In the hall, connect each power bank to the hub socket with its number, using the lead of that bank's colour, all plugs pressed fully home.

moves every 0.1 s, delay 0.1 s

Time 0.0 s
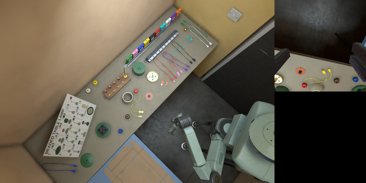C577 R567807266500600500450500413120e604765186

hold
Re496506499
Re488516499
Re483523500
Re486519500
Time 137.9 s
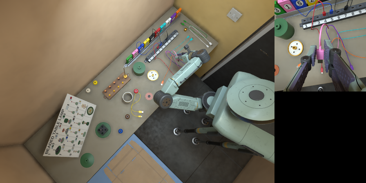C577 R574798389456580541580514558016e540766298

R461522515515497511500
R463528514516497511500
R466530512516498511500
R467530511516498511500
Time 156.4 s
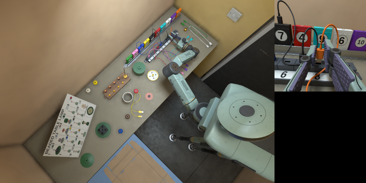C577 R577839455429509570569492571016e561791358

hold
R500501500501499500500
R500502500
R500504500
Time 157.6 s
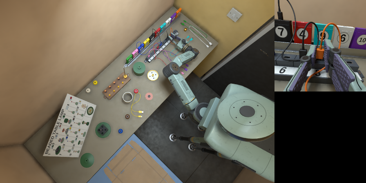C577 R577842455428507569569490572016e562794359

R500522500496501497500
hold
hold
R500509501497500498500e501496500
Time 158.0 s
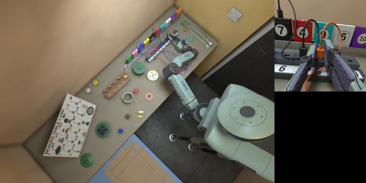C577 R577843455429507570569490572016e562795359

R500501501498500499500e501494500
R501500501
R501499500499500500500
hold
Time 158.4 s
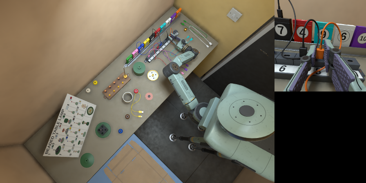C577 R577843455428508569569491572016e562794359

hold
R501499500499500500511
hold
hold
R500501500
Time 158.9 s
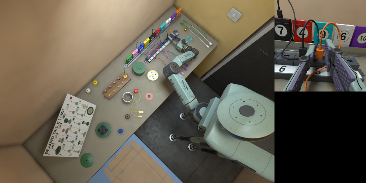C577 R577843455428509569569491572027e562793359

hold
hold
R505498495
R514496486
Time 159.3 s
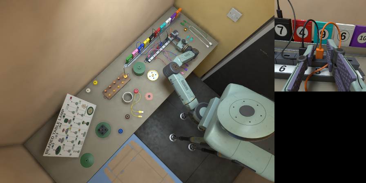C577 R578843454428509569569491572027e562793359

R520491480497500497496
R521486479492500492500
R518485478489500488500e490481490
R515488475487500486500e488482488
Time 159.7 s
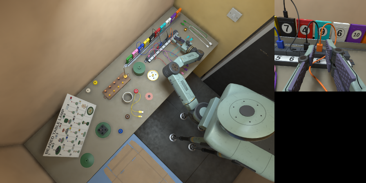C577 R586838445430523568568491573023e560788357

R514492472486500486500
R511496469486500487500
R509498468487499487500
R508500467486499486500
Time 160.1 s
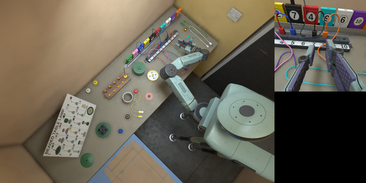C577 R592836432438550561567493574023e553784351

R507502467486500486500
R506503467487500486500
R507503466486500486500e485496484
R507503466486500486500e488487483
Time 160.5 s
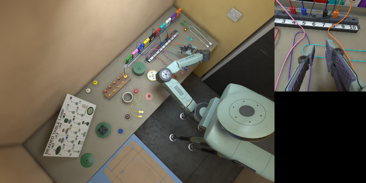C577 R595837417451573548566494575023e546784344

R507503466487499487500e486493483
R506503467486499486500e486505485
R506503467486500486500
R507503465486500486500e485509484
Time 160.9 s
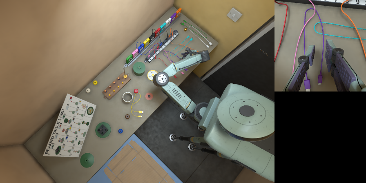C577 R598838402468589532565496576023e539785337

R507503465486500486500e487497481
R507503466486500486500e487499481
R506503466486500486500e486509482
R506503465486500486500
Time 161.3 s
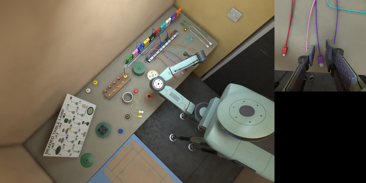C577 R601839387487598513565498576023e533786329

R506502470487499487500
R505502476490500490500
R503501486494500494500
R501500494
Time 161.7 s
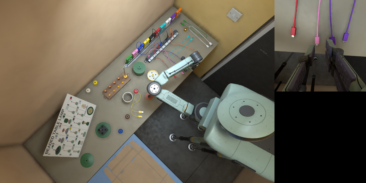C577 R603840376502600499564499577023e530792324

hold
hold
hold
R496509502499502500500
R492518505499504500500
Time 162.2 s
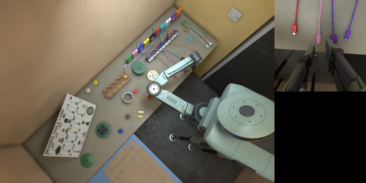C577 R602841376502600498565500576023e529793324

R490520506500504500500
R491519505500504500500e496508494
R494520503
R498520501
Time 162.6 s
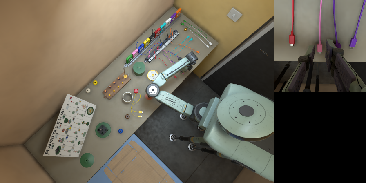C577 R599850378502600497569501572023e528798323

R500514500501500500500
R500508500
R500505500
R500503500
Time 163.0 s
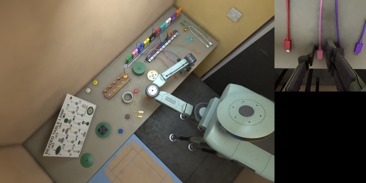C577 R599855379502600498569500572023e528801322

R500502500
hold
R500502500499500500477
hold
hold
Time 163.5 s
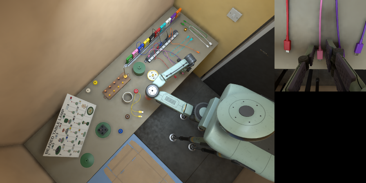C577 R599855379502600499569500572020e528801322

hold
hold
hold
hold
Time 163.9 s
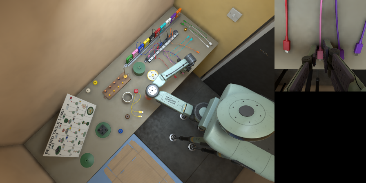C577 R599855379502600498569500572012e528801322

hold
hold
hold
R500493499
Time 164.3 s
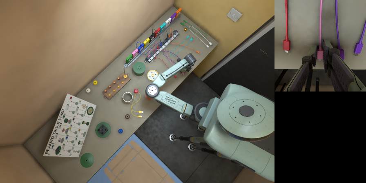C577 R599855379502600498569500572012e528801322

R500482499
R500472500
R499467500501500501500e501481500
R493462502506500505500e501472496
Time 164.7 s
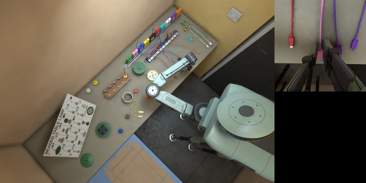C577 R599846379502600498569500572012e528795323

R486458505510500510500e501463491
R480456506512500513500e504448483
R477459507513500514500e504451479
R472464508513500514500e502466478
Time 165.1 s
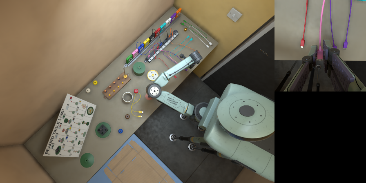C577 R592827381486598514569500572012e529776316

R466469509513500514500e499478476
R461473510513500513500e497486474
R459475510513500513500e493498475
R457479510513500514500e492504476
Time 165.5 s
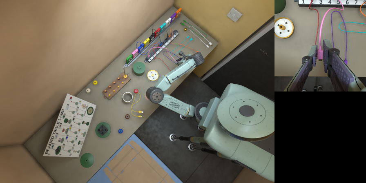C577 R576814385467589532569499572012e528770305

R457482509513500514500e494502474
R456484508513500514500e494501470
R455486507513500514500e494503468
R453492505513500514500e494508467
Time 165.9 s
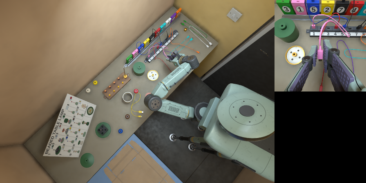C577 R560806388453575547569499572012e526771296

R453497502513500513500e494513465
R454505499513500513500
R455511498513500514500
R456515503514500514500
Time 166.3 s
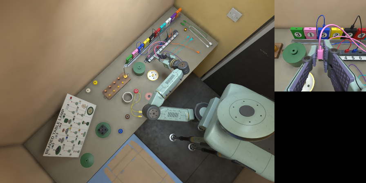C577 R539805390439553559569500572012e523776280

R458516510513500513500
R461516518513500513500
R464515525513501513500
R466515530513501513500
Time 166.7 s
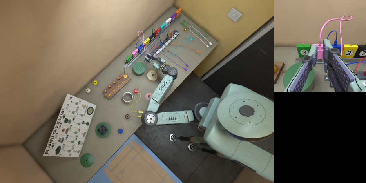C577 R520811394431527567569500572012e520788273

R469515530512500513500
R477515524508500508500
R484515518
R487514514
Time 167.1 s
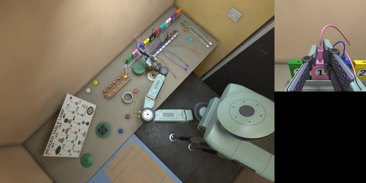C577 R506817406428503569569500572012e519802280

R488514514
R490512511
R495510506
R498506502
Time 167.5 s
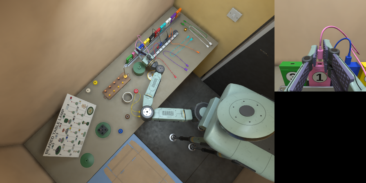C577 R501823411428503570570499572012e519806284

hold
hold
hold
hold
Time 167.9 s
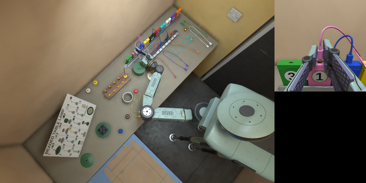C577 R501824412428503570570499572012e519806284

hold
R500502500
R500504500
R500505500
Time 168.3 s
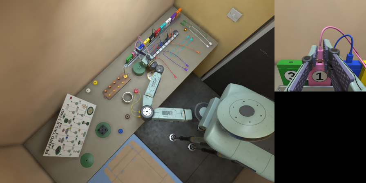C577 R501824412428503570570499572012e519806284

R499505500500500499500
R499505500500500499500
R499507499
R500510500499500499500
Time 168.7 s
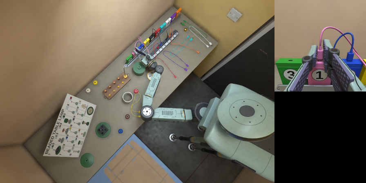C577 R501825412429502570570499572012e519808284

R500514500498500498500
R500518500497500497500
R500520500497500496500
R500520500497500496500
